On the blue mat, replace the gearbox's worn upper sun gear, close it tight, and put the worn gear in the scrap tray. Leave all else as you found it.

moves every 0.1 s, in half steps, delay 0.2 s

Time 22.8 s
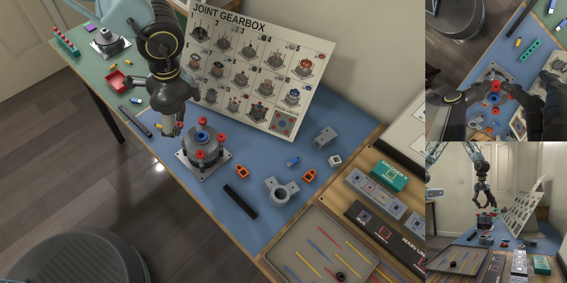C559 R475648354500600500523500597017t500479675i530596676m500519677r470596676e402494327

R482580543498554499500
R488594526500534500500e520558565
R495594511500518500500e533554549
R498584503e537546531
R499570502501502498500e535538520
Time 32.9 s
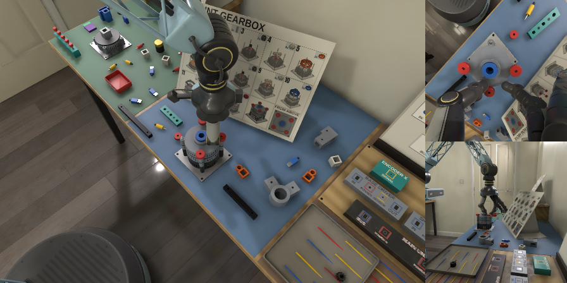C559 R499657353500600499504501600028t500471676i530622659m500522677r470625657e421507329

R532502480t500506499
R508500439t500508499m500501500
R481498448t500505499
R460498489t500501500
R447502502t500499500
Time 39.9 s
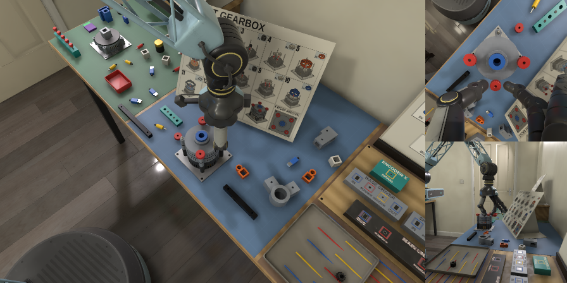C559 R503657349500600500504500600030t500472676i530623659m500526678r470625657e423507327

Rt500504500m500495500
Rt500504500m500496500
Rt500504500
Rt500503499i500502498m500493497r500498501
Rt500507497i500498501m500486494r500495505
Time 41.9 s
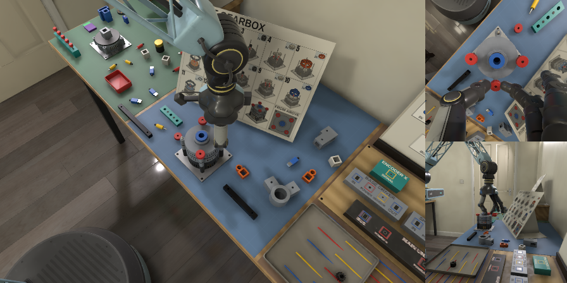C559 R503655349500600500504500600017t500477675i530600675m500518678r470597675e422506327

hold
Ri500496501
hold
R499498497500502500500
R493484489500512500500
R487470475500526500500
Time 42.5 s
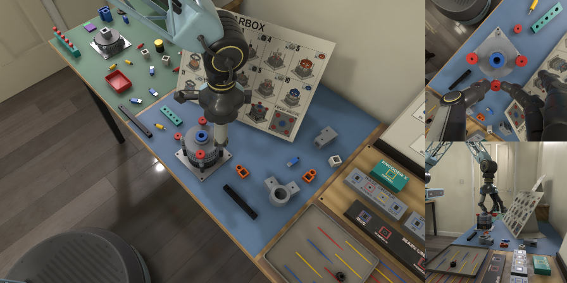C559 R503653349500600500504500600017t500477675i530594676m500518678r470594676e421506327

R474468455500550500500e462472497
R462478436500570500500e458472499
R455488422500584500500
R455492415500592500500
R458496417499596502500
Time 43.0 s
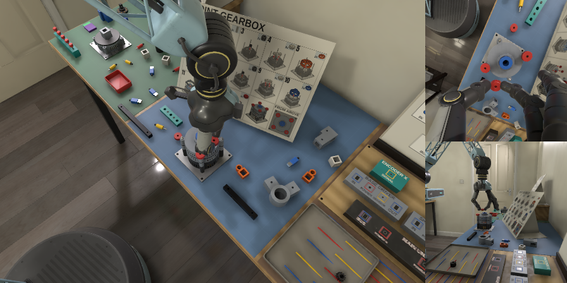C559 R497648338500600500543500590017t500477675i530594676m500518678r470594676e415500326

R464498425499596502500
R476500437497594501500e478500519
R488500445497594501500e485508528
R498500458499594502500e493516533
R509500468500594500500e500522538
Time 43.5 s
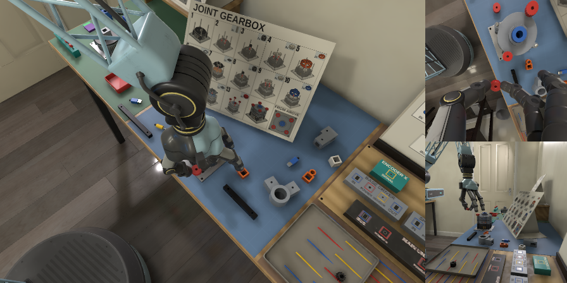C559 R488647319500600500597500526017t500477675i530594676m500518678r470594676e407496325

R521500478498594499500e504532545
R532502487498594499500e511540550
R540514497500594500500e520554555
R543530499500594500500
R542562501500586500500
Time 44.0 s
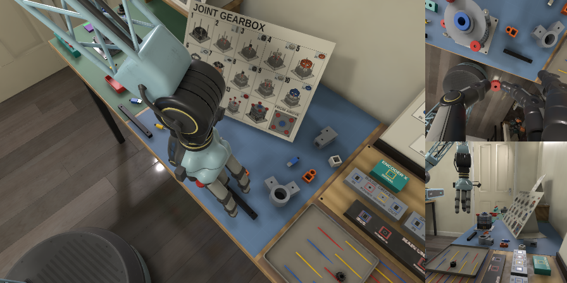C559 R493647312500600500583500444017t500477675i530594676m500518678r470594676e407502335

R535592501500572500500
R524604499499548497500
R513598499499526497500e546566524
R503582499501512498500e538552515
R500570500501504498500e531540508
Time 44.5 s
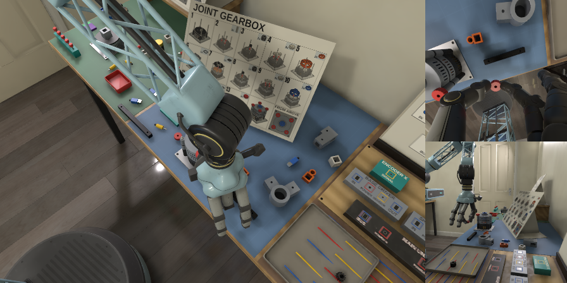C559 R502667313499600500534500406017t500477675i530594676m500518678r470594676e420522348

R500552500
R500534500
R500516500
hold
hold
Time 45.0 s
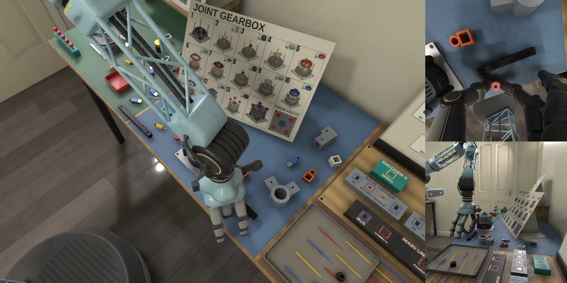C559 R502681313500600500531500405017t500477675i530594676m500518678r470594676e427532350

R500500500
Rt500509497m500486495
R500500500t500503499m500495498
Rt500499500m500501500
hold
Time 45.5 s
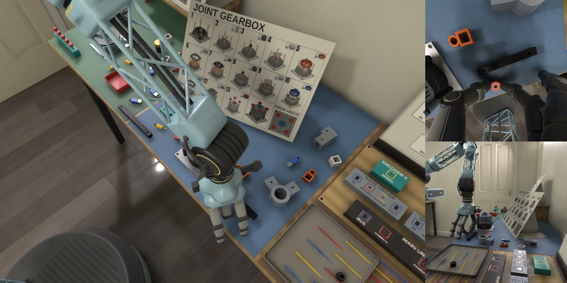C559 R502682313500600500531500405017t500477675i530594676m500518678r470594676e427532350

Rt500499500
Rt500499500m500500499
Rt500497500i500504498m500503500r500504498
Rt500495500m500505500
Rt500496500i500505498m500504500r500505498
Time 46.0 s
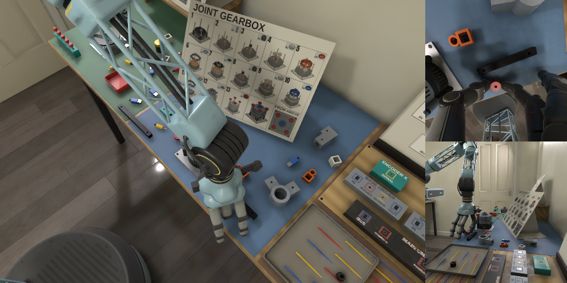C559 R502681313500600500531500405022t500475675i530594676m500521678r470594676e427532350

Rt500498500i500513493m500503500r500513493
Rt500501500i500515491r500515491
R500498500t500501500i500516490r500516490
R500494500i500512492r500512492
R500478500i500509494r500509494
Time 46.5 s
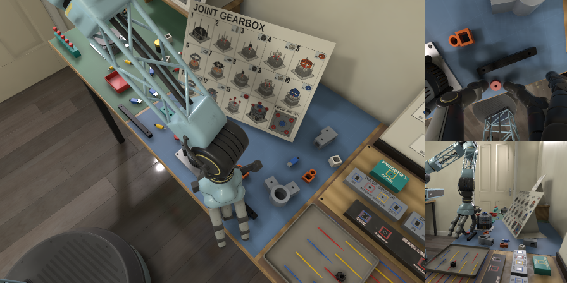C559 R502681313500600500531500405030t500472675i530609668m500525678r470609668e427532350

R498456499i500508494r500507495
R497424501500498500500i500506495r500506495
R493400503500492500500e450442492
R480386506500476500500e436426485
R463388510499458502500e429418474
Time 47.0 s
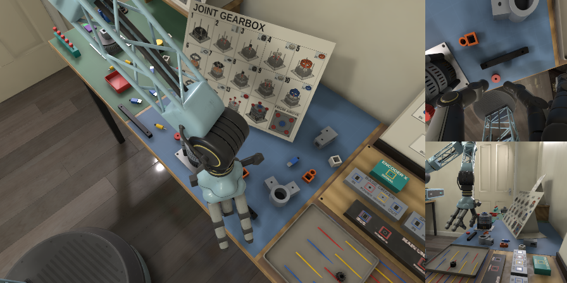C559 R502670313500600500532500405030t500472675i530623658m500526678r470623658e423527349

R452422517499436502500e436424467
R447466528499420502500r500501500
R459494545499416502500
R474500557499420502500
R488500561499430502500
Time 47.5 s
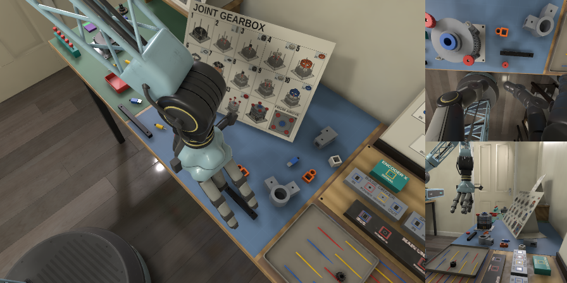C559 R491651317501600500574500433030t500472675i530624657m500526678r470625657e407507342

R497500557499440502500e496496500
R503500552501450503500e498500503
R503500544502458501500
R504500535500470500500
R504500524500480500500
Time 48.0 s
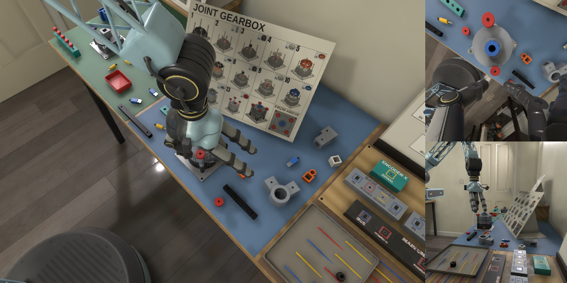C559 R489651332500600500599500483030t500472675i530624657m500526678r470625657e404504340

R500500514500490500500
hold
hold
hold
hold
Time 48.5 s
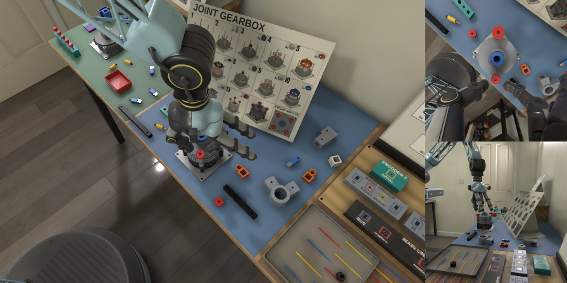C559 R490651336500600499600500496030t500472675i530624657m500526678r470625657e404504340

R500514500
R498528499
R498534499
R495526497502498501500
R480516480
R465508469
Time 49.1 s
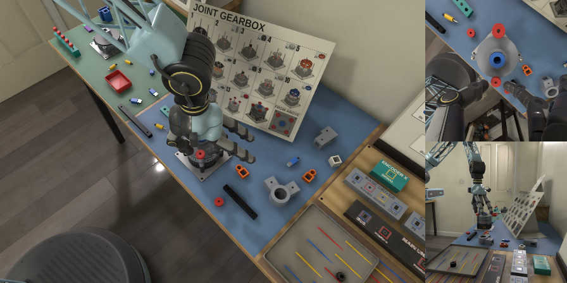C559 R490655336500600499600500496030t500472675i530624657m500526678r470625657e406506341

R478502493
R501500529
R501500550m500496499
R489500552500500500500m500494499
R520500532m500491498e502520523
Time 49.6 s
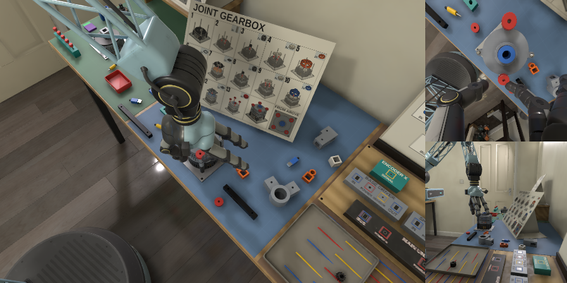C559 R486657333500600500600500496034t500472675i530624657m500530679r470625657e407505339

R562502513
R552502481m500496499
R511500460m500501500
R499498450
R510500450t500503500m500502501
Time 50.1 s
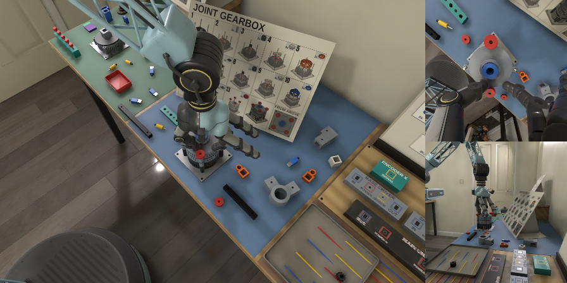C559 R494657340499600500600501496029t500472676i530624657m500524677r470625657e409509343

R481500467
R441500489t500507499
R448498519t500504499
R488498542t500501500
R500502552
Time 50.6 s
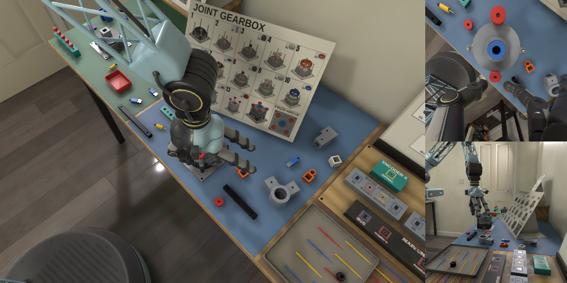C559 R488657331500600501600500496031t500471676i530624657m500526678r470625657e408505338

R489502552e480512528
R519500531m500493498
R559500523m500487497
R549502498m500484496
R512500463m500496499
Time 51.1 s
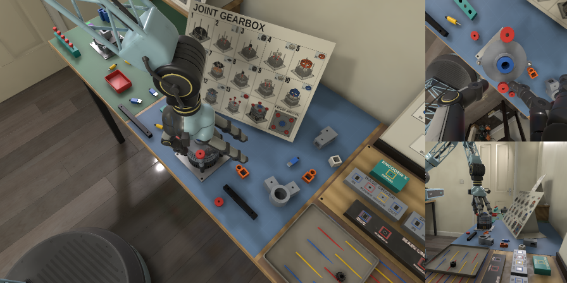C559 R486657338500600499600500495041t500472676i530624657m500537681r470625657e405507343

R503500447m500501500
R512500448t500502499m500503501
R483500463
R440498486t500507498
R449498517
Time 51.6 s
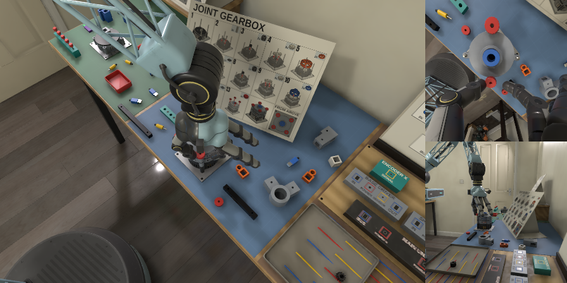C559 R493657335500600500600500496033t500467677i530624657m500524677r470625657e411508340

R488500542t500501500
R500502552e482514532
R490502553m500496499
R519500533m500493498
R563502509m500492498
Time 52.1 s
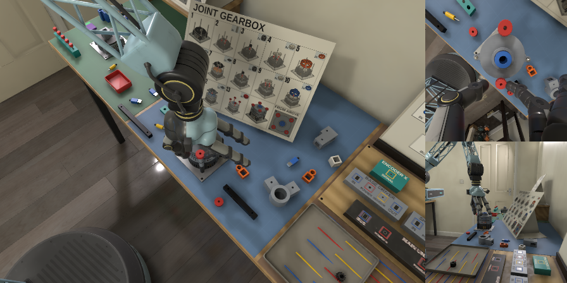C559 R487657337500600500600500496035t500472676i530624657m500531679r470625657e405505341

R554502478m500496499
R511500460m500500501
R499498450
R512500448m500501500
R481500467t500504499
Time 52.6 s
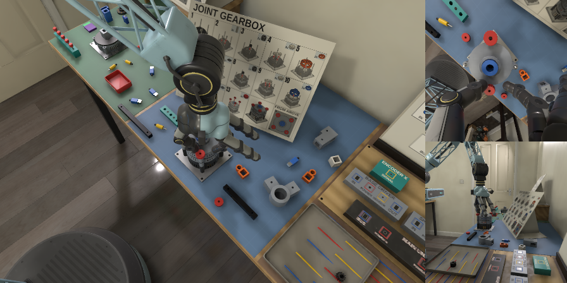C559 R493657338500600500600500496032t500469677i530624657m500525678r470625657e409508342

R440498490t500507499
R448496519t500504499
R489500540t500501499e480508525
R501504550
R481502552t500499500
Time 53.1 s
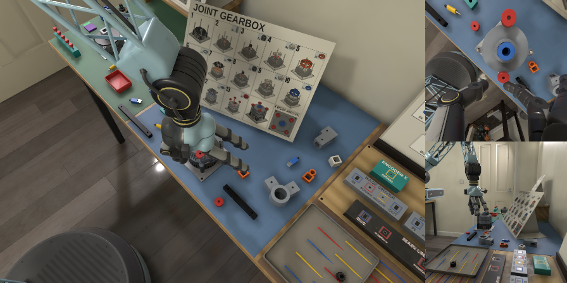C559 R485657332501600501600499496032t500472676i530624657m500527678r470625657e407504338

R478498531m500493499
Rm500490498
Rm500490498
Rm500491498
hold
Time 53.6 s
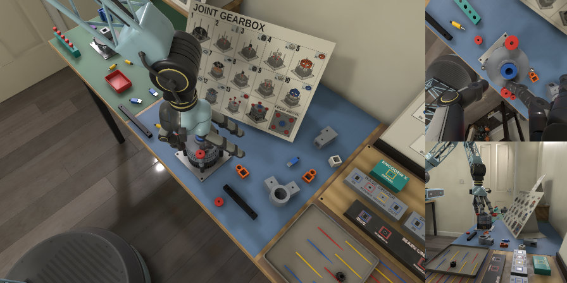C559 R484657341500600500600500496034t500472676i530624657m500529679r470625657e403505343

R498500499m500493498
hold
hold
R540500500
R576500496m500496499
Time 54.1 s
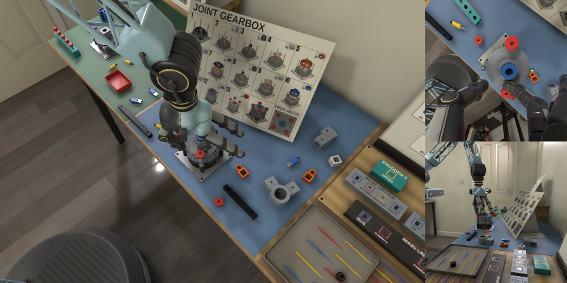C559 R484657341500600500600500497029t500472676i530624657m500525678r470625657e403505342

R558500480m500500501
R511500460m500504501
R497496448m500504501
R510500447m500504501
R481502467t500505499e492486490
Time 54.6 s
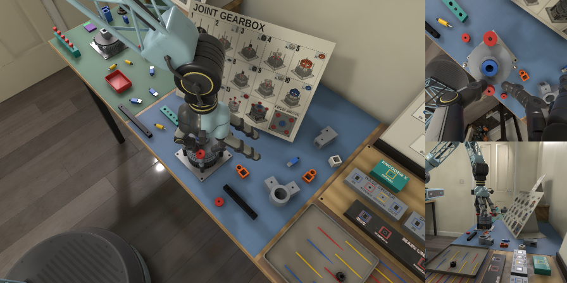C559 R493657338499600500600501496029t500469676i530624657m500522678r470625657e409508342

R440500490t500507499m500501500
R447498521
R487498539t500501500
R500502549
R489502552t500499500
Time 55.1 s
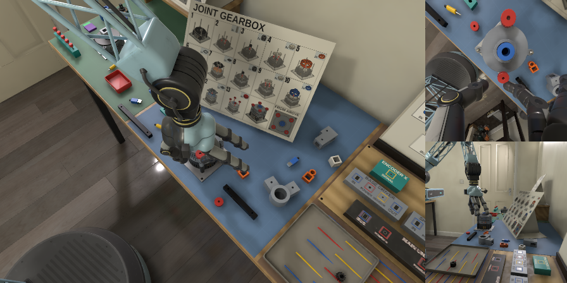C559 R485657332501600501600499496031t500473676i530624657m500527679r470625657e406504339

R519500533m500493499
R562500511m500490498
R553502479m500496499
R511500460m500499500
R499496450m500501500
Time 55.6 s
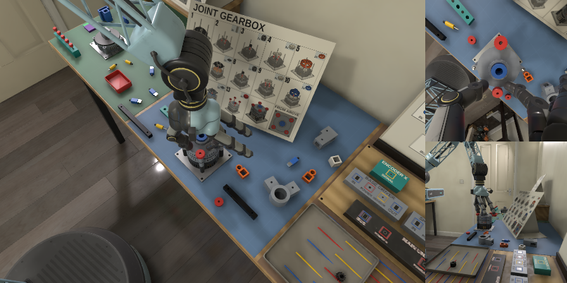C559 R491657341500600500600500496030t500472676i530624657m500525678r470625657e407508343

R509498449e512496484
R481502467t500505499m500501500
R440500490
R448496519
R487498539t500501500
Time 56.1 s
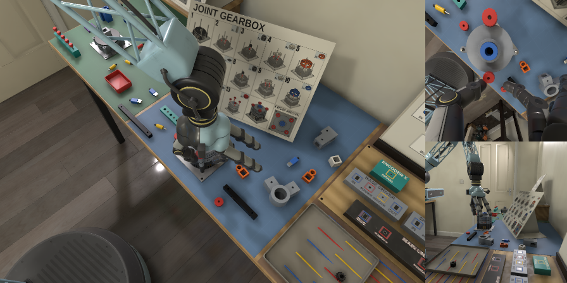C559 R492657331500600500600500496032t500469676i530624657m500525678r470625657e410507339

R500502552
R489502552
R520500532m500493499
R563500509m500491498
R553502479m500496499
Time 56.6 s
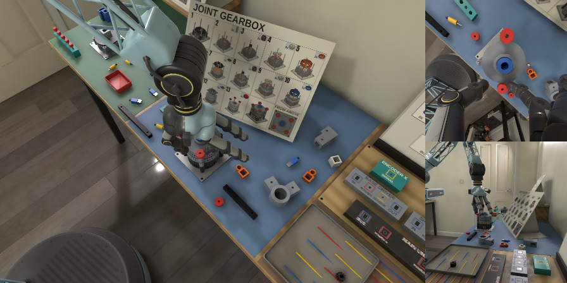C559 R485657340500600500600500496036t500472676i530624657m500532679r470625657e404505342

R511500460m500499500
R499498450m500501501
R510500447m500501500e514496485
R482502465m500501500
R438500489t500507498
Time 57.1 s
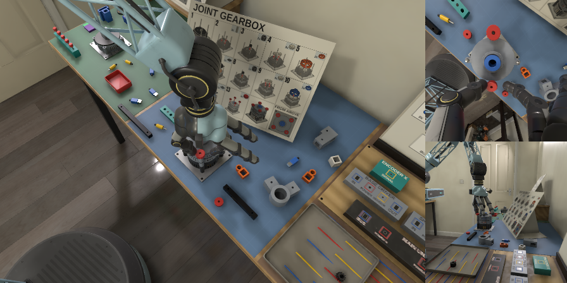C559 R492657336500600500600500496033t500468677i530624657m500525678r470625657e410508340

R448498519t500504499
R489498540t500501500
R500502552
R489500552m500496499
R520498532m500493499
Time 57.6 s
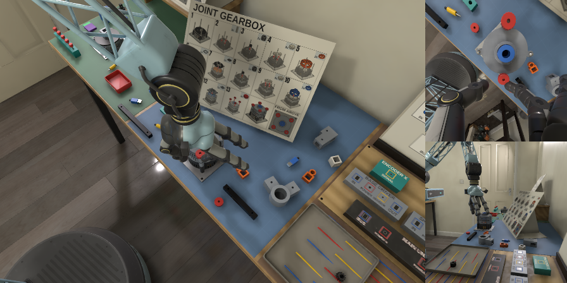C559 R486657334501600500600499496033t500473676i530624657m500529679r470625657e406504339

R563500509m500491498
R553504479m500496499
R511502460m500499500
R499496450m500501500e509492482
R510500447t500503499
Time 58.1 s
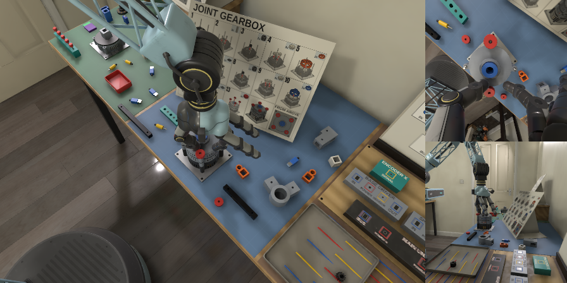C559 R494657340500600500600500496030t500471676i530624657m500525678r470625657e409509342

R481502467
R439498488t500507498
R448496519
R488498542t500501500
R500504552m500499500
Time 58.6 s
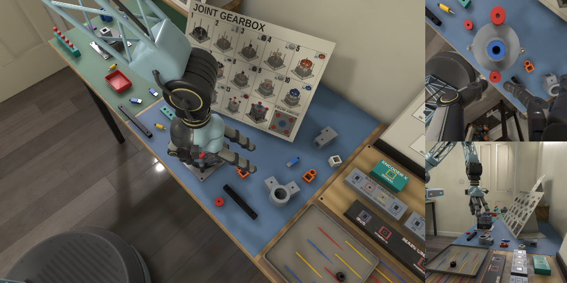C559 R488657331500600501600500496031t500471676i530624657m500525678r470625657e408505338

R481502552
R478500531m500493499
Rm500490498
Rm500490498
Rm500492498
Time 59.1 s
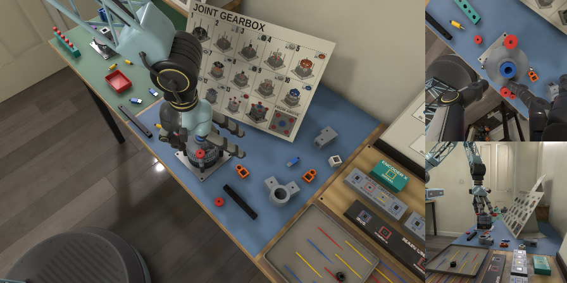C559 R484657341500600500600500496036t500472676i530624657m500531679r470625657e403505342

R504500498m500492498
R540500500
R571500496e540532511
R552500478m500501500
R511500460m500504501
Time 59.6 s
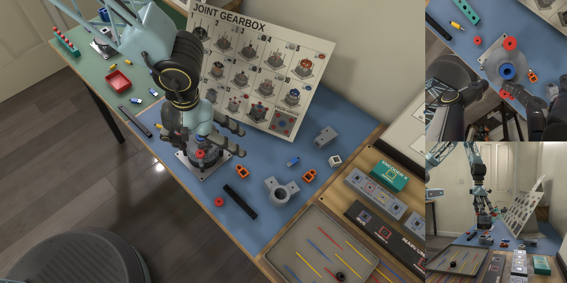C559 R485657341500600500600500497027t500472676i530624657m500523678r470625657e405506342

R502496449m500505501
R512498448
R480502468
R438502494t500506498
R447498521t500503499
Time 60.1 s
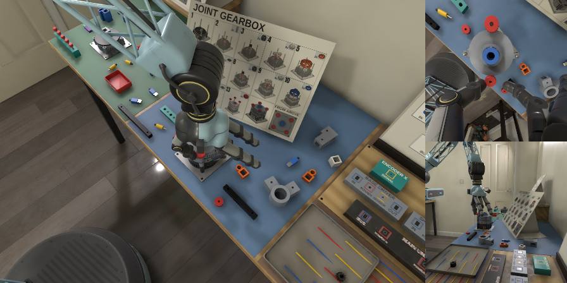C559 R494656332500600500600500496034t500468677i530624657m500525678r470625657e411507339

R489498540
R500502549t500499500
R486502548m500495499
R502500530m500493499
R532502509m500491498e516522515
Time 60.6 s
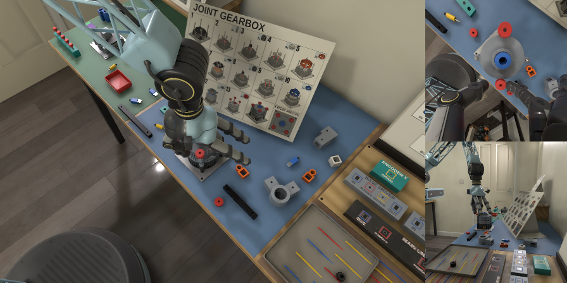C559 R487656336501600500600499496034t500473676i530624657m500530679r470625657e405505340

R533504481m500496499
R512500465m500501500
R499498468
hold
hold
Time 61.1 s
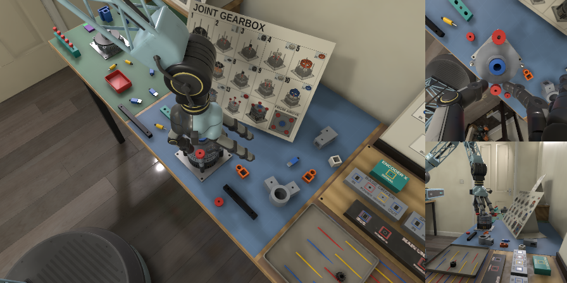C559 R490657338500600500600500496029t500472676i530624657m500524677r470625657e407507342

hold
Rt500501500m500499500
Rt500505500m500496500
hold
Rm500496500
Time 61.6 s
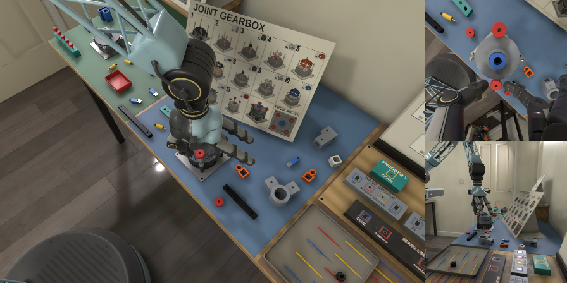C559 R490657336500600500600500496030t500472676i530624657m500526678r470625657e407507341

Rt500504500m500496500
Rt500500501m500499500
Rt500505499i500498502m500493498r500498502
Rt500510496i500493506m500485494r500494505
Rt500513495i500493506m500481492r500493506
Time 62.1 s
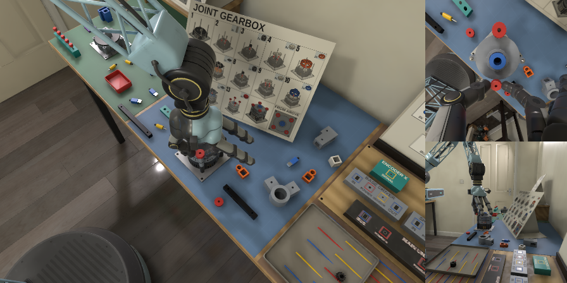C559 R490657336500600500600500496021t500477676i530624657m500521678r470625657e407507341

Ri500492506r500493506
Rt500512496i500492506m500481493r500492506
Ri500492506r500492506
Ri500492505r500492506
Ri500492505r500492505
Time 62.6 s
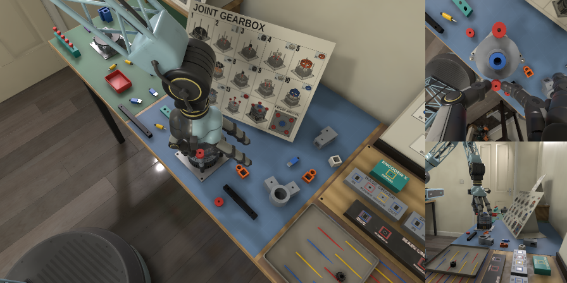C559 R490657336500600500600500496017t500479675i530615665m500519677r470616664e407507341

R500498500i500492505r500495503
R500496500i500492505
R500494500i500492504r500496502
R500492500
R500490500i500496502r500495502
